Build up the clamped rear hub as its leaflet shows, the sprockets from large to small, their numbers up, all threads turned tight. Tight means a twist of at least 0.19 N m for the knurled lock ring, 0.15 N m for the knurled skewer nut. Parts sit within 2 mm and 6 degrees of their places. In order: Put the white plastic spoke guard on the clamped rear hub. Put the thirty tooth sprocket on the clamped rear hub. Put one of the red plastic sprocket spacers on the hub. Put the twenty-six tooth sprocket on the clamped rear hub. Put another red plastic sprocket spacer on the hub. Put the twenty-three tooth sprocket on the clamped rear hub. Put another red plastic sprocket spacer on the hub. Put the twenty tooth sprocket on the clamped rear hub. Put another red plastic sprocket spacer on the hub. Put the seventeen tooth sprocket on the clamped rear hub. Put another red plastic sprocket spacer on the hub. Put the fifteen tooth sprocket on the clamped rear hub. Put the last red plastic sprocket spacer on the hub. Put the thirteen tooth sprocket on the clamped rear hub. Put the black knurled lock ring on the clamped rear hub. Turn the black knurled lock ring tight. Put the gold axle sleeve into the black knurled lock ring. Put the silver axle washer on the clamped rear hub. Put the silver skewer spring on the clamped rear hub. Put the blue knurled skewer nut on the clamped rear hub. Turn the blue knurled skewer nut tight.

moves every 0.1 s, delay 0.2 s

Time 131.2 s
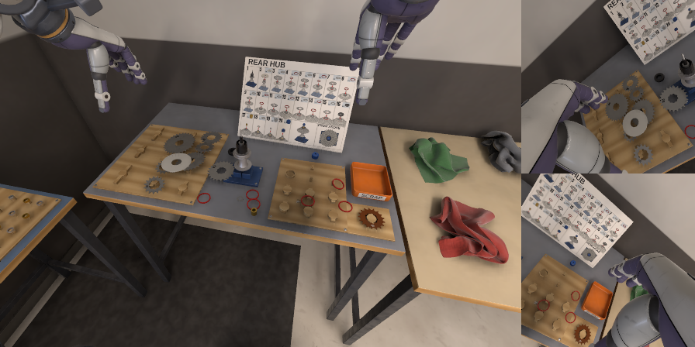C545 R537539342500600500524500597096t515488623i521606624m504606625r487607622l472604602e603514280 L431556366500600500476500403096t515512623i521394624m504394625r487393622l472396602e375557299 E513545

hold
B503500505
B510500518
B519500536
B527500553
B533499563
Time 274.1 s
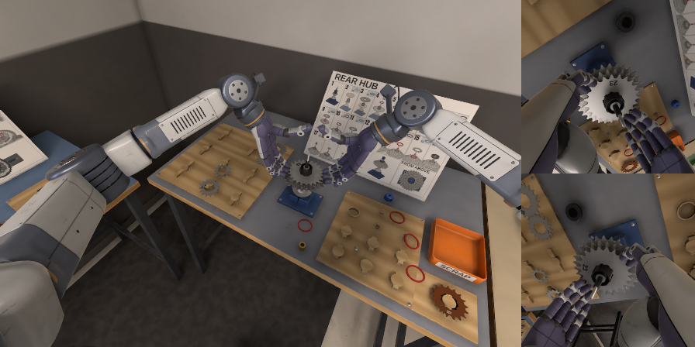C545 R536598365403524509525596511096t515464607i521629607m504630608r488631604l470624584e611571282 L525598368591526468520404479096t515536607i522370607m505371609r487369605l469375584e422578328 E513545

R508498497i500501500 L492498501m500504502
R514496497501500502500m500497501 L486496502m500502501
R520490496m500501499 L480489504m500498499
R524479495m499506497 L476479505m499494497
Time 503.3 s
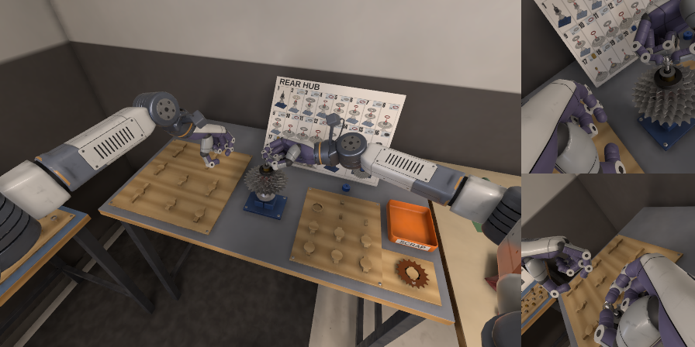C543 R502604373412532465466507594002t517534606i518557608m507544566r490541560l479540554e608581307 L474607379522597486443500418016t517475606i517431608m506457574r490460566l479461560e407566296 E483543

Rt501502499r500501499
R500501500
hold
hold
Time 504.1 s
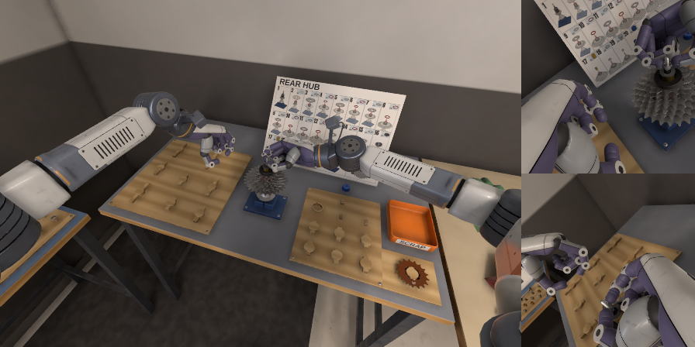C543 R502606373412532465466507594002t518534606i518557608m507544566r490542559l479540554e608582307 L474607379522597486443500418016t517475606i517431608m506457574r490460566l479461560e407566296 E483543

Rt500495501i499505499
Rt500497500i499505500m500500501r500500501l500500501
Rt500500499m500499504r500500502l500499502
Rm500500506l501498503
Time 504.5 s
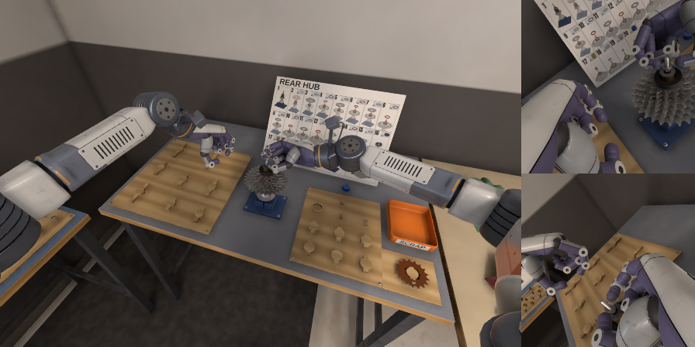C543 R502606373412532465466507594009t518529607i518562608m507544566r490542559l479540554e608582307 L474607379522597486443500418016t517475606i517431608m506457574r490460566l479461560e407566296 E483543

Rt500501500m499500506r500500502l501498503
Rr500500502
Rr500500502l500500502
Rm500500501r500500502
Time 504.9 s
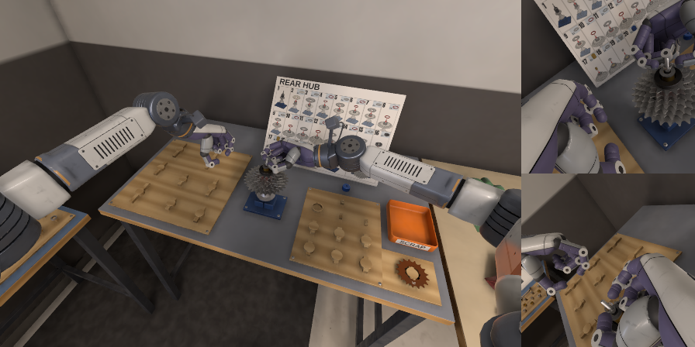C543 R502606373412532465466507594010t518530606i518564608m507544572r490541561l479539557e608582307 L474607379522597486443500418016t517475606i517431608m506457574r490460566l479461560e407566296 E483543

Rr500500502
Rr500500502l500500501
R500497500
R500492500r500499501
R500484500r500499501
R500480500
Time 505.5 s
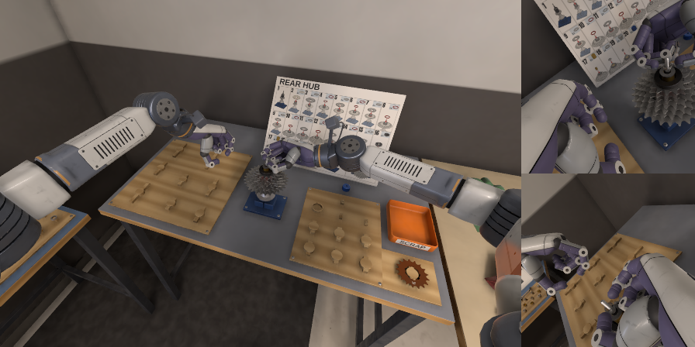C543 R502606373412532465466507594009t518530606i517565608m506544574r490541565l479539559e608582307 L474607379522597486443500418016t517475606i517431608m506457574r490460566l479461560e407566296 E483543

R500485500
R500493500
hold
hold
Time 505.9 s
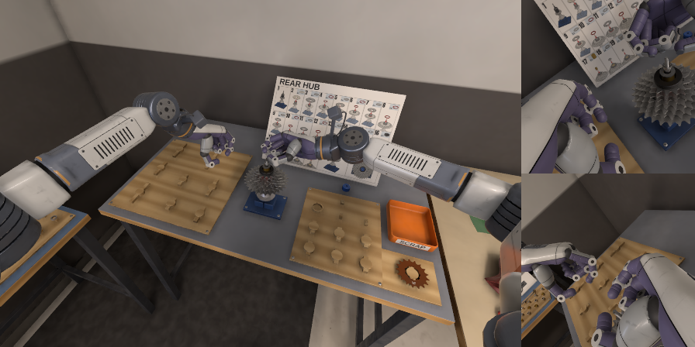C543 R502599373412532465466507594009t518530606i517565608m506544574r490540566l478538559e609579307 L474607379522597486443500418016t517475606i517431608m506457574r490460566l479461560e407566296 E483543

hold
Rt500499501i500501502
Rt500493509i498509511
Rt500478517i497524517
Rt500469516i498533513
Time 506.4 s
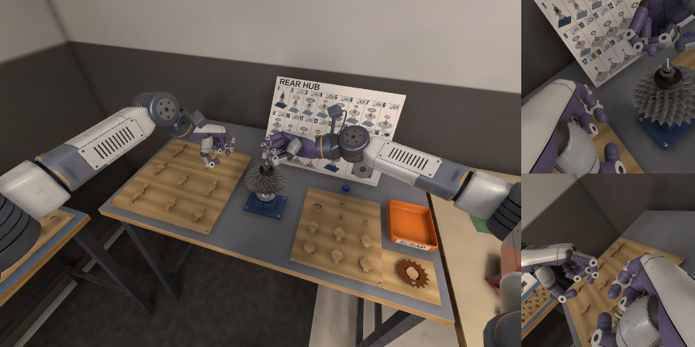C543 R502599373412532465466507594010t518530607i517565609m506544574r490540566l478538559e609579307 L474607379522597486443500418016t517475606i517431608m506457574r490460566l479461560e407566296 E483543

Rt498468507i500527504
Ri501516498
Rt498489498
hold
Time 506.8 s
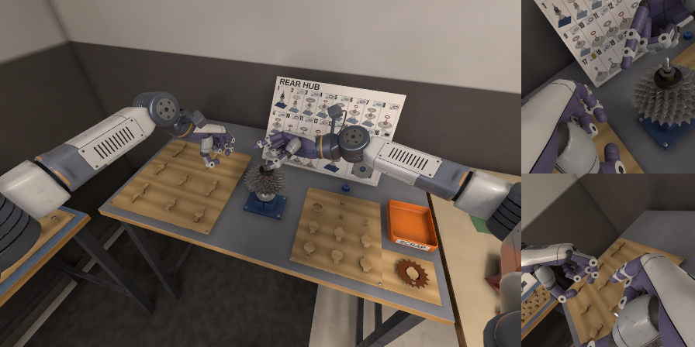C543 R502599373412532465466507594057t518499625i515599626m506544574r490540566l478538559e609579307 L474607379522597486443500418016t517475606i517431608m506457574r490460566l479461560e407566296 E483543

Rt499498500
hold
hold
hold
hold
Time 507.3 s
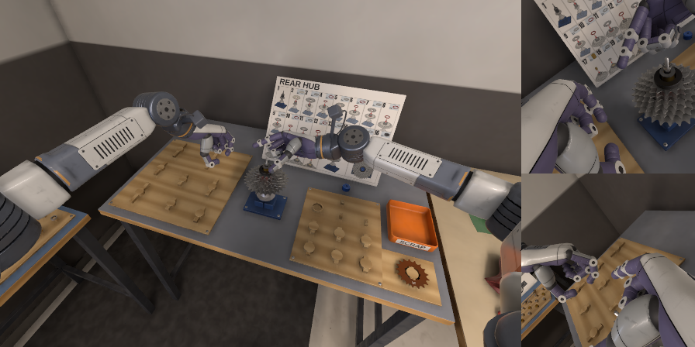C543 R502599373412532465466507594072t515488623i515605624m506544574r490540566l478538559e609579307 L474607379522597486443500418016t517475606i517431608m506457574r490460566l479461560e407566296 E483543

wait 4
R519507504503500490500t500516501i500483501 L485495497509506498500
R538515508506501481500 L471489494517513496500e467511480
R550518510508503476500t500513501i500486501 L460486493522517494500e461516472
R548518508508503476500t500511500i500487500 L462485492523518494500
R550518509508503475500t500513500i500487500 L462487493523517494500
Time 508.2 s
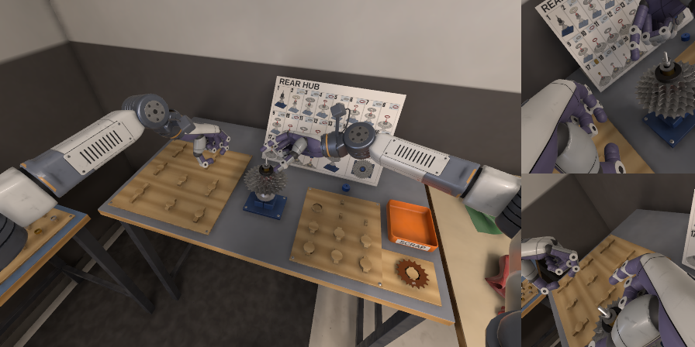C543 R509602375416544467467508594052t515500625i515591625m506544574r490540566l478538559e612575306 L468605378523597494436511423016t517475606i517431608m506457574r490460566l479461560e400568292 E483543

R549520510508502476500t500512500i500488500 L466489494521516494500
R548520510508502476500t500510500i500495500 L477493497513511496500
R547520509508503475500t500509500i500495500 L490497499506505499500
R547520509508503476500t500501499i500495499e507488493 L499499500501501500500
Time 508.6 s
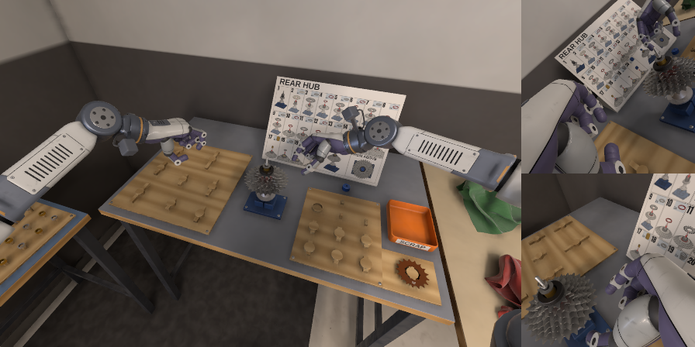C543 R530611379435572476473507596031t515514625i515576625m506544574r490540566l478538559e618567301 L454599376533593518423537448016t517475606i517431608m506457574r490460566l479461560e390577283 E483543

R548521509508502476500t501515497i502480496m500500498r500500498l500501499 L501501500
R548521509508502476500t500505499i500495499m500499500r499500500l500501500
R547521509508503475500t502520495i502485496m500500498r500500498l501501499
R546521509508503475500t499495501i498509502m500500502r500500501l501500501
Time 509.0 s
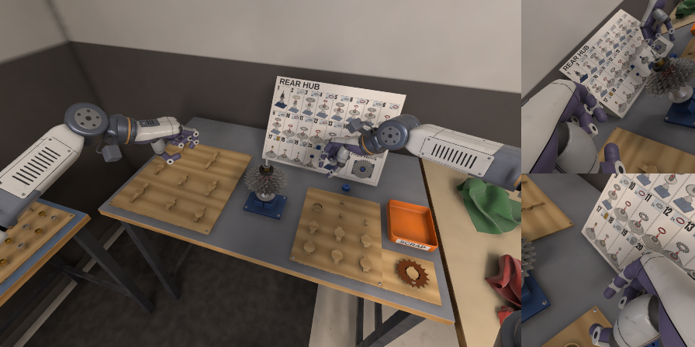C543 R550619383462592487479505598018t515522624i516567624m506544573r490540565l478539559e621563298 L452598376535591521422541453016t517475606i517431608m506457574r490460566l479461560e389578281 E483543

R543520509508502477500
R529514506505501485500i498511503m500500502
Rt500495501
hold
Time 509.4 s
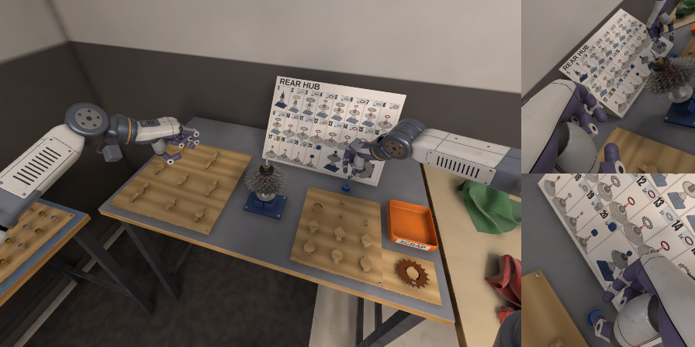C543 R570628386495600498484501599012t515528623i515566625m506543574r490540565l479539559e622562296 L452598376535591521422541453016t517475606i517431608m506457574r490460566l479461560e389578281 E483543

hold
hold
hold
hold
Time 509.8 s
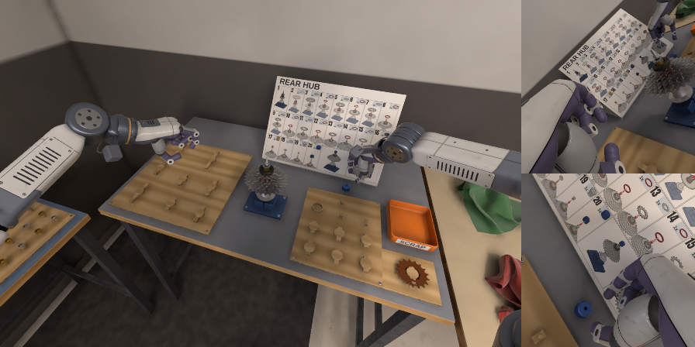C543 R573630387500600500484500599019t515523624i515570626m506543575r490540566l479539559e622562296 L452598376535591521422541453016t517475606i517431608m506457574r490460566l479461560e389578281 E483543

L501500499
hold
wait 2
R499515504500501500500
R499529507
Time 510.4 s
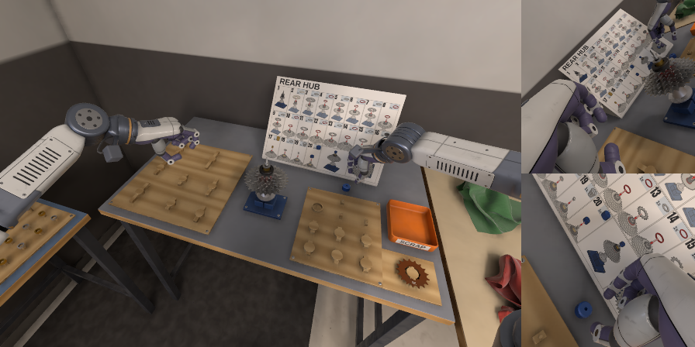C543 R573630387500600500484500599019t515523624i515570626m506543575r490540566l479539559e622562296 L452598376535591521422541453016t517475606i517431608m506457574r490460566l479461560e389578281 E483543

R499533507 L500500501
R499525505501500499500
R499518502
R500513500
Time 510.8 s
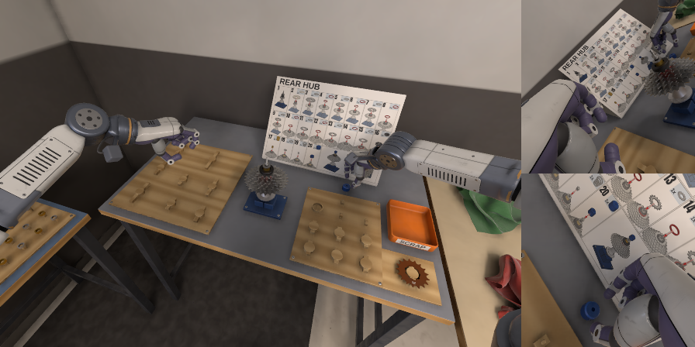C543 R573638389500600499485501599019t515523624i515570626m506543575r490540566l479539559e620566298 L452598376535591521422541453016t517475606i517431608m506457574r490460566l479461560e389578281 E483543

R500508500
R500505500
R500503500 L500500500
hold
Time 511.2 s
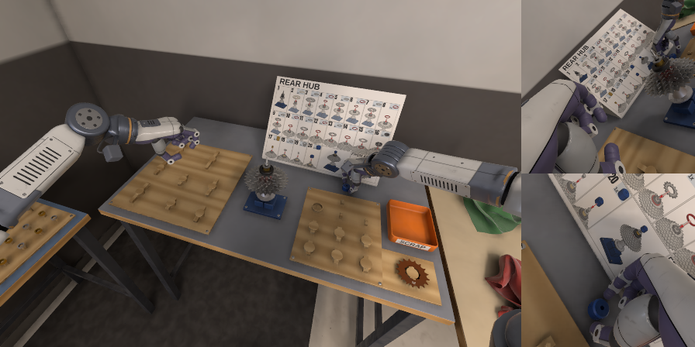C543 R573644390501600500485500599019t515523624i515570626m506543575r490540566l479539559e619568300 L452598376535591521422541453016t517475606i517431608m506457574r490460566l479461560e389578282 E483543

R500500500
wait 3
Rt500506500i500494500
Rt500512500
Ri500493500
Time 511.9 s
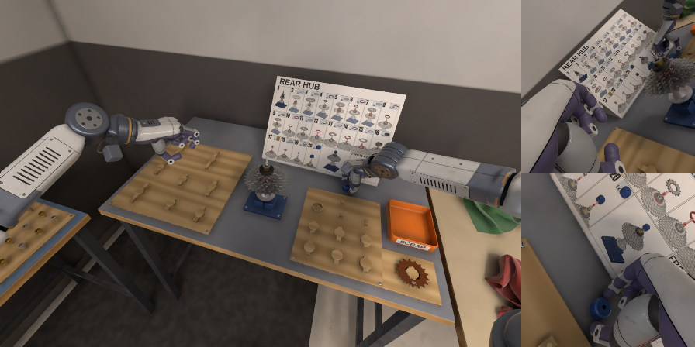C543 R573645390501600500485500599019t515523624i515570626m506543575r490540566l479539559e619568300 L452598376535591521422541453016t517475606i517431608m506457574r490460566l479461560e389578281 E483543

Rt500504500i501493500
Rt500501499i501493498m500500499
Rt501508497i502487496m500500497r500500498l500500498
Rt502517494i503483494r500500497
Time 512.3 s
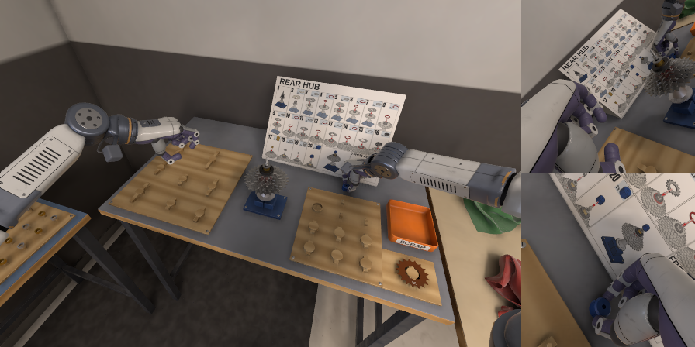C543 R573645390501600500485500599009t515531625i515566626m506543575r490540566l479539559e619568300 L452598376535591521422541453016t517475606i517431608m506457574r490460566l479461560e389578281 E483543

Rt502519494m500500497l501500497
Ri502484494m500500497r500500497
Rm500500497r500500497l501501498
Rm500500497l500500498
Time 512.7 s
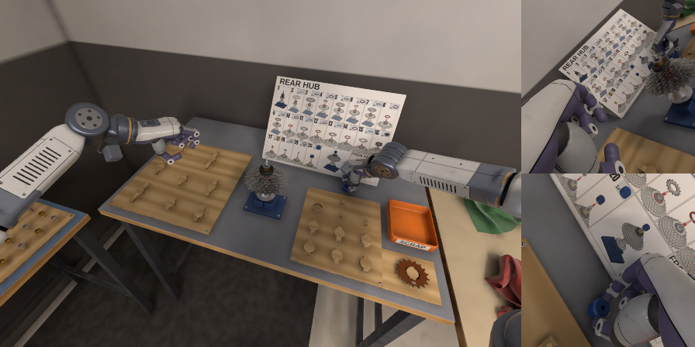C543 R573645390501600500485500599008t515530624i516563625m506544572r490540563l479539557e619568300 L452598376535591521422541453016t517475606i517431608m506457574r490460566l479461560e389578281 E483543

Ri503484495m500500497r500500497l500500498
hold
Rt503518495m500500497r500501497l500501498
hold
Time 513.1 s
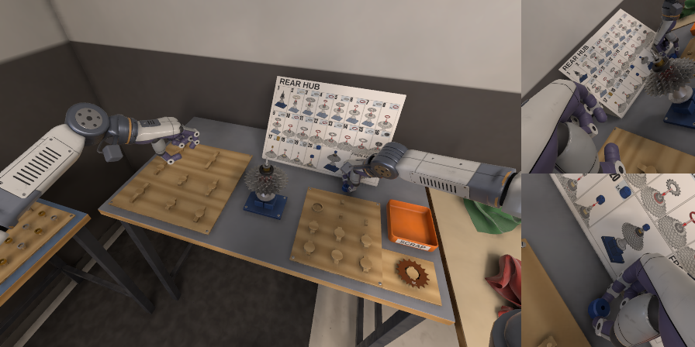C543 R573645390501600500485500599008t515530624i515562625m506544568r490540560l479539555e619568300 L452598376535591521422541453016t517475606i517431608m506457574r490460566l479461560e389578281 E483543

Rm500500497r500501498l500501498
hold
hold
R500497500t502516495i502483494m500501499r499501499l500501499
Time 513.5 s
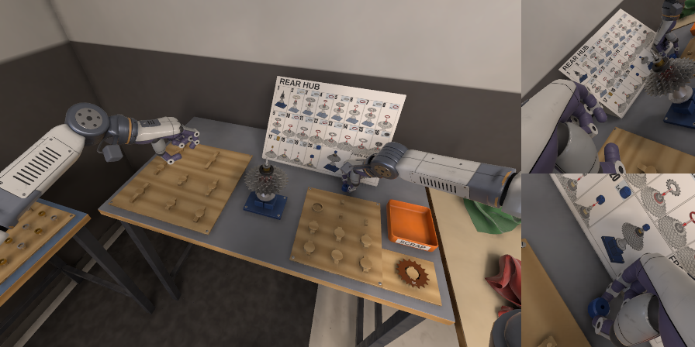C543 R573645390501600500485500599008t515531624i516563626m507544565r490541558l479540553e619568300 L452598376535591521422541453016t517475606i517431608m506457574r490460566l479461560e389578281 E483543

R500493500
R499484500
R498477499r500502499
R492473498500495500500
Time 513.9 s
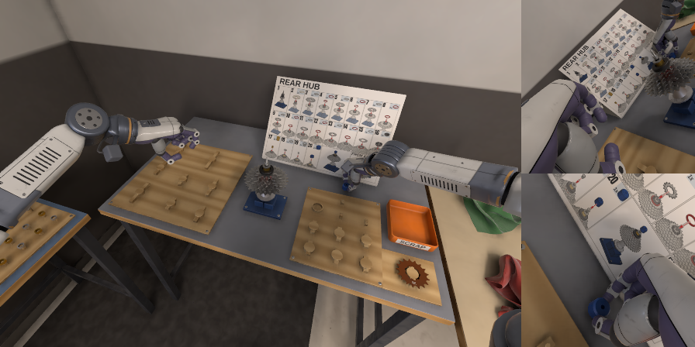C543 R573643390501600500485500599008t516531624i515563625m507545563r490542556l478542551e619568299 L452598376535591521422541453016t517475606i517431608m506457574r490460566l479461560e389578281 E483543

R485473497500488500500
R473471494500480500500
R465467492499474500500e498490505
R459464490499470500500
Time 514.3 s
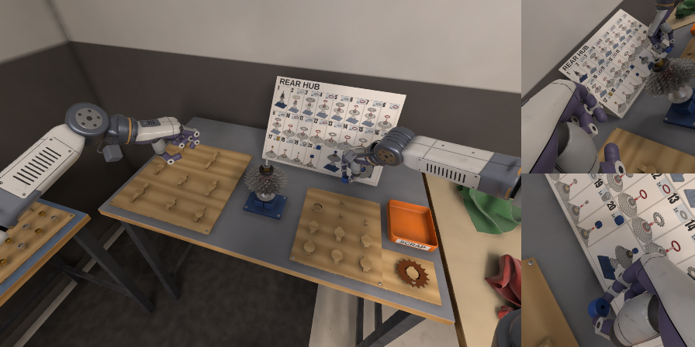C543 R570634389501600501478500597008t516531624i515563625m507545563r490543556l478542551e620565299 L452598376535591521422541453016t517475606i517431608m506457574r490460566l479461560e389578281 E483543

R458463490500469500500
R458464490500469501500
R458463490500468501500
R458463490500468500500
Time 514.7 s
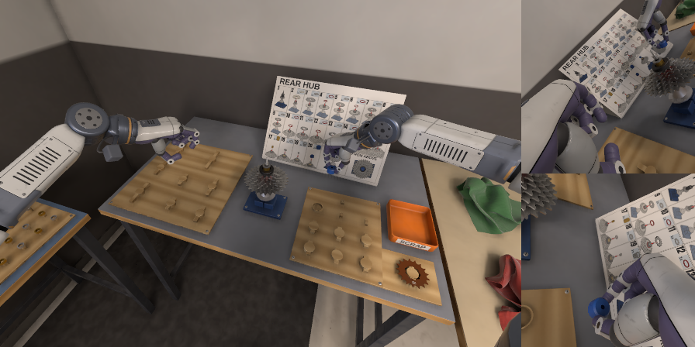C543 R554620385501600500442500582008t516531624i515563625m507545563r490543556l478542551e619562301 L452598376535591521422541453016t517475606i517431608m506457574r490460566l479461560e389578281 E483543

R458464491500469500500
R460466491499469500500
R460468491499468500500
R461472491500469500500e469492527
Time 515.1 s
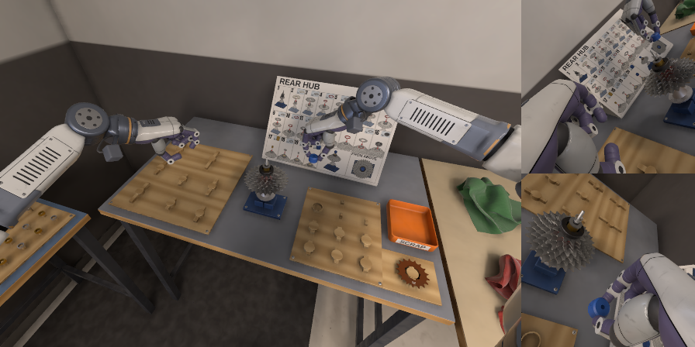C543 R535603381500600501411500545008t516531624i515563625m507545563r490543556l478542551e612561309 L452598376535591521422541453016t517475606i517431608m506457574r490460566l479461560e389578281 E483543

R461477491500472500500e467494525
R457484490500474500500e463497525
R452492488500475500500e460499524
R459504490500479500500
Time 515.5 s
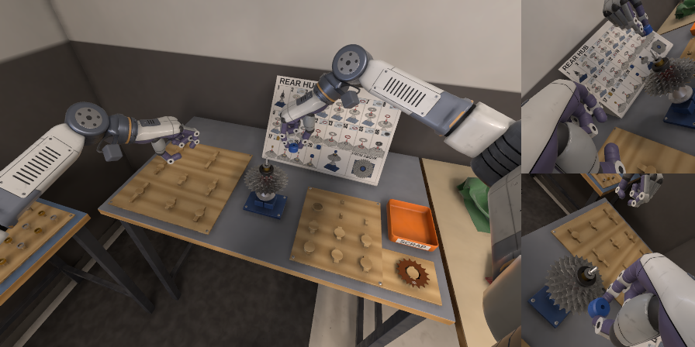C543 R521593378500600501400500509008t516531624i515563625m507545563r490543556l478542551e600559320 L452598376535591521422541453016t517475606i517431608m506457574r490460566l479461560e389578281 E483543

R471511494500485500500
R486511497500492500500
hold
hold
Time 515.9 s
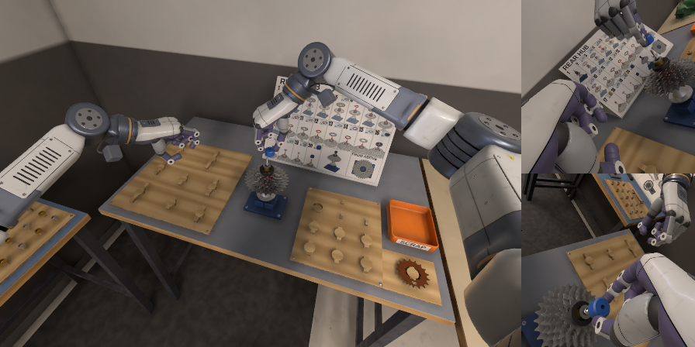C543 R505594374500600500402500478008t516531624i515563625m507545563r490543556l478542551e587560328 L452598376535591521422541453016t517475606i517431608m506457574r490460566l479461560e389578281 E483543

hold
hold
R500501501501500500500
R500502502503500500500
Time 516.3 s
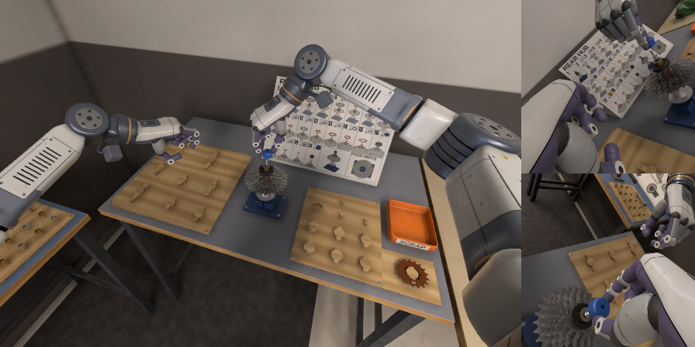C543 R504594374500600501403500477008t516531624i515563625m507545563r490543556l478542551e585561329 L452598376535591521422541453016t517475606i517431608m506457574r490460566l479461560e389578281 E483543

R499504501503500500500
R499504501t501517494
R500504500
R500503500
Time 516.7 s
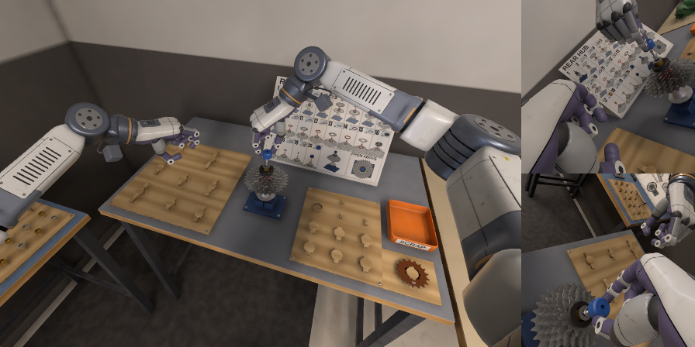C543 R504595375500600503403501477008t516531624i515563625m507545563r490543556l478542551e585561328 L452598376535591521422541453016t517475606i517431608m506457574r490460566l479461560e389578281 E483543

R500502500
R500502500
R500503500
R500504500
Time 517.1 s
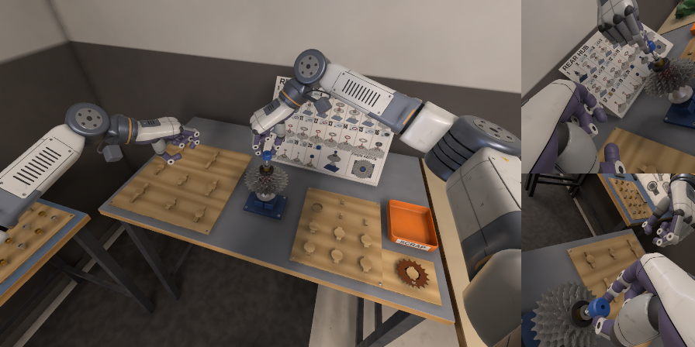C543 R504596375500600504403501477008t515531624i515563625m507545563r490543556l478542551e585561328 L452598376535591521422541453016t517475606i517431608m506457574r490460566l479461560e389578281 E483543

R500504500
R500504500
R500504500
R500503500
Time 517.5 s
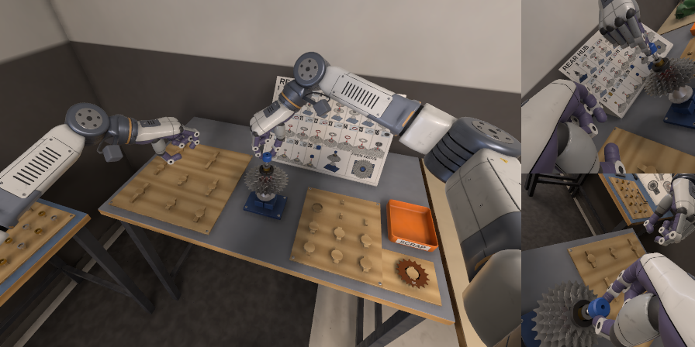C543 R504598375500600504403501477008t515531624i515563625m507545563r490543556l478542551e585562328 L452598376535591521422541453016t517475606i517431608m506457574r490460566l479461560e389578281 E483543

R500502500
hold
R500502500
R500499500
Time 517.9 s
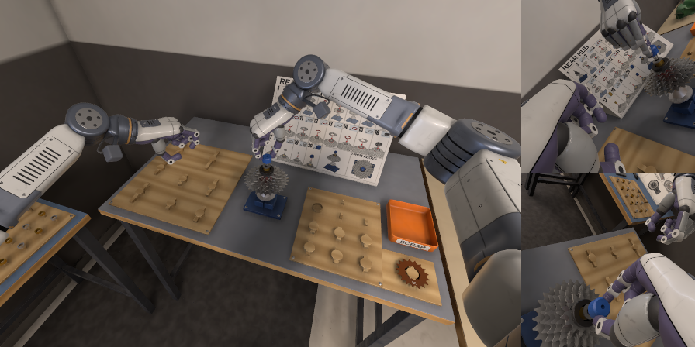C543 R504599375500600503403501477008t515531624i515563625m507545563r490543556l478542551e585563328 L452598376535591521422541453016t517475606i517431608m506457574r490460566l479461560e389578281 E483543

hold
hold
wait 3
R501500500500520500500t502519494i503480493
R502500500500539500500t503522492i504477491
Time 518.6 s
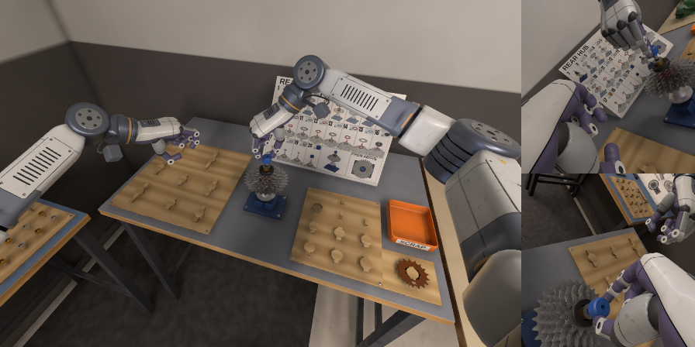C543 R504599375500600503403501477008t515531624i515563625m507545563r490543556l478542551e585563328 L452598376535591521422541453016t517475606i517431608m506457574r490460566l479461560e389578281 E483543

R503500499501550500500t503523491
R503500500501549500500i504477491
R502500500500549501500
R502500499500548501500e504491498
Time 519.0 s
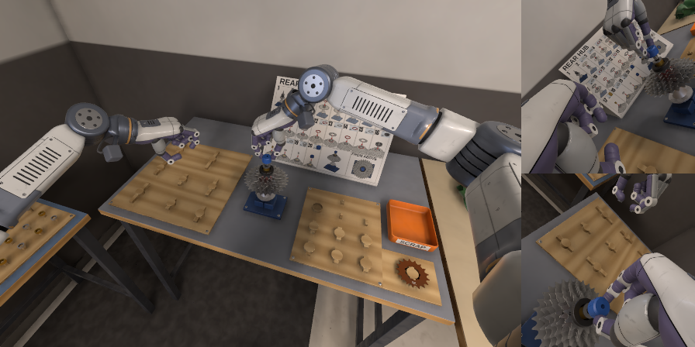C543 R504599375502600503402501519007t515532624i515563625m507545563r490543556l478542551e593562324 L452598376535591521422541453016t517475606i517431608m506457574r490460566l479461560e389578281 E483543

R502500499500549500500
R502500499500550500500
R501500499500551500500e478495513
R501500500500548500500
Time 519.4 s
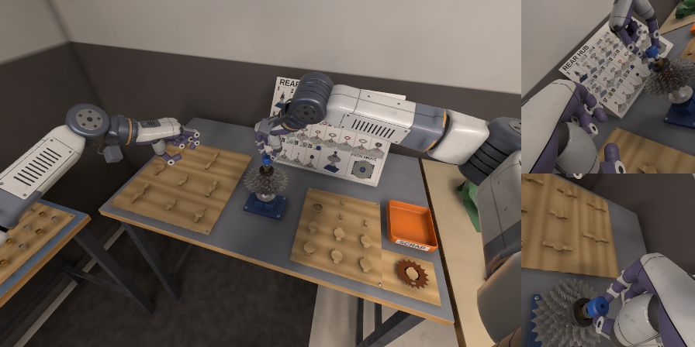C543 R505600375503600502442501582006t515532623i515562625m507545563r490543556l478542551e596559323 L452599376535591521422541453016t517475606i517431608m506457574r490460566l479461560e389578281 E483543

R501499500500534500500
hold
R501500501500503500500
hold
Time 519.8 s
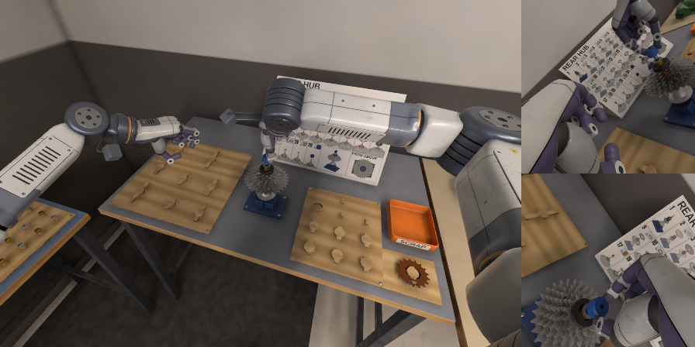C543 R506599374503600500494500600007t515532624i515562625m507545563r490543556l478542551e587557328 L452598376535591521422541453016t517475606i517431608m506457574r490460566l479461560e389578281 E483543

hold
Rt501513496i502487496
Rt500501500i500499500
Rt500498500i500502500
Rt500497500i500504500
R500500500t500492500i500509500m500500502r500499502l500499501
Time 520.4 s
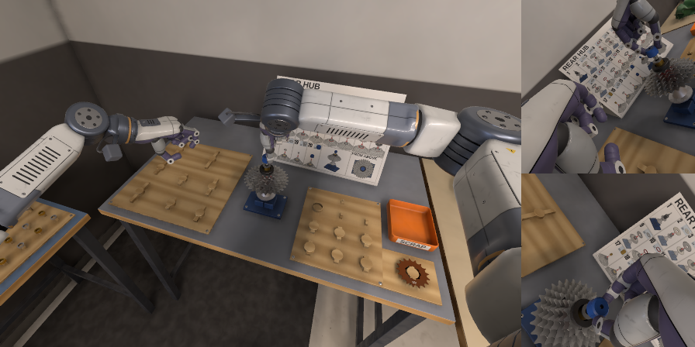C543 R505599374504600500494500600007t515531624i515562625m507545563r490543556l478542551e586557328 L452598376535591521422541453016t517475606i517431608m506457574r490460566l479461560e389578281 E483543

Rt500478500i500521500m500499505r500498504l500498504
Rt500477500i500523500m500500506r500496505l500499503
Rt500484500m500500506r500498506l501499505
Rm500500506r500500504
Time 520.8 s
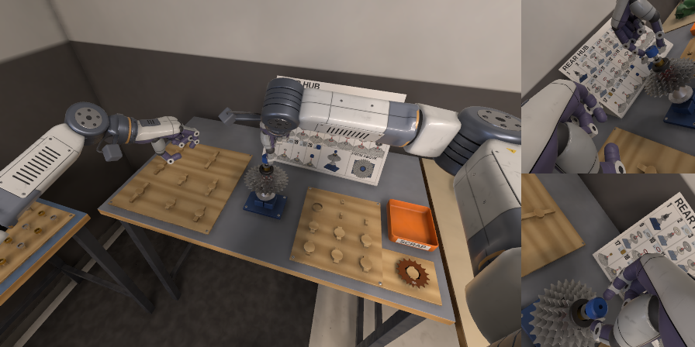C543 R505599374503600500494500600023t515521624i515573626m507544565r490542558l478541552e586557328 L452598376535591521422541453016t517475606i517431608m506457574r490460566l479461560e389578281 E483543

Rm500499505r500501503l500500503
Rr500500502l500500502
Rr500500502
Rr500500502
